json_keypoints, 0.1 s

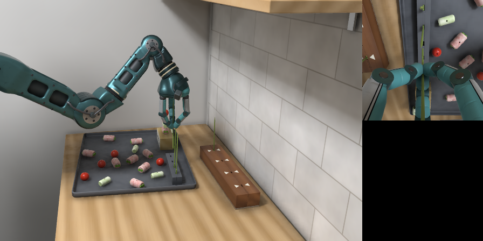R 600 112 161, 0 0 -100, -82 57 0, 0, tips 0 -7 152, 7 4 152, -7 4 152. Base. Camera 355 -980 587, 22 91 -35, 97 -24 1
{"arm": {"points": [599.4, 112.0, 281.3, 607.8, 106.3, 161.3, 591.3, 117.6, 161.3], "thumb": [0.0, -7.3, 151.8], "index": [6.5, 3.8, 152.2], "middle": [-7.0, 4.0, 152.0]}, "base": [0.0, 0.0, 0.000]}

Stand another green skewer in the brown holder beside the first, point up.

{"arm": {"points": [599.7, 112.2, 283.3, 607.9, 106.4, 163.3, 591.4, 117.7, 163.3], "thumb": [0.0, -2.1, 149.0], "index": [-1.8, -0.8, 147.6], "middle": [1.0, -0.4, 147.2]}}
